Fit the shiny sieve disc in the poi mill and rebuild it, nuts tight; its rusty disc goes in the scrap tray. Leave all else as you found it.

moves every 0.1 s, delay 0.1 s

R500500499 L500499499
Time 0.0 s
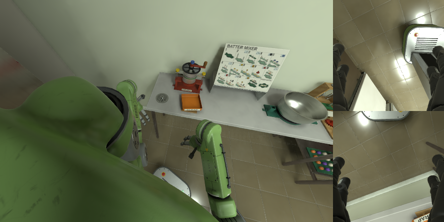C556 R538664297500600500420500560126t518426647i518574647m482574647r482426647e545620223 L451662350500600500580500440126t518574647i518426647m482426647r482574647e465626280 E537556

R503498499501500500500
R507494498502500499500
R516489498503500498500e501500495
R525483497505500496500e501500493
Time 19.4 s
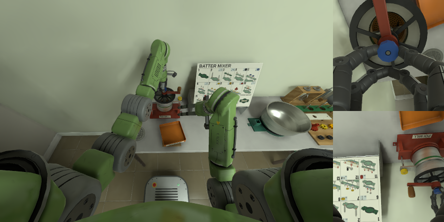C555 R540626341496588547400497499126t518400627i518603628m482603628r482397628e547618251 L490632392500600500487500401022t517518646i518480646m482495641r482505641e469591320 E500555

L499498496500482500500
L499498496500482500500
L499498496500482500500
L499498496500483500500
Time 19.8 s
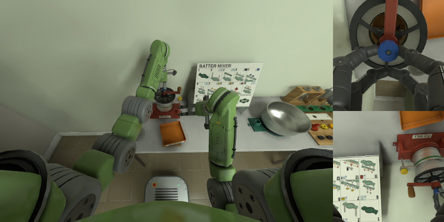C555 R540626341496588547400497499126t518400627i518603628m482603628r482397628e547618251 L490632391500600500514500401022t518518646i518480646m482495641r482505641e469592319 E500555

L500498496500483500500
L500498496500484500500t500473487i500539479m500524485r500476485
L499498497500490499500t500490497i500515495m500509496r500491496
Lt500501500i500500501m500500501r500500501
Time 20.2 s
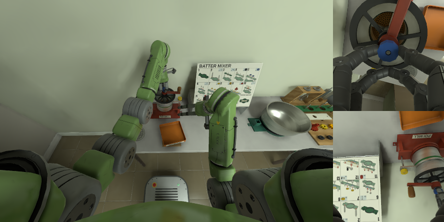C555 R540626341496588547400497499126t518400627i518603628m482603628r482397628e547618251 L490632390500600500538500407023t518519646i518480647m482495641r482505641e469594319 E500555

Lt500501500i500499500m500499500r500501500
L499499498t500501499i500499499m500499499r500501499
Lt500501499i500498499m500499499r500501499
Lt500504500i500496500m500493501r500507501
Lt500506500i500495500m500487503r500513503
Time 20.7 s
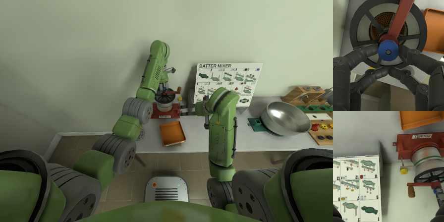C555 R540626341496588547400497499126t518400627i518603628m482603628r482397628e547618251 L490632390500600500538500408030t518522646i518476647m482492642r482508642e469594319 E500555

Lt500504500i500497500m500486504r500514504
Lt500501500i500500499m500489503r500511503
Li500501500m500493502r500507502
Li500501500m500496501r500504501
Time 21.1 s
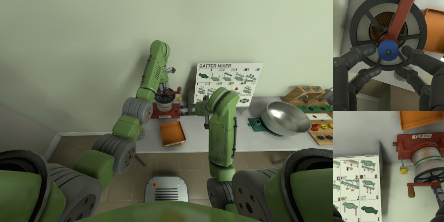C555 R540626341496588547400497499126t518400627i518603628m482603628r482397628e547618251 L490632390500600500538500408036t518526646i518474646m482479646r482521646e469594319 E500555

hold
hold
L498499489500507500500
L497498481500513500500m500499500r500501500
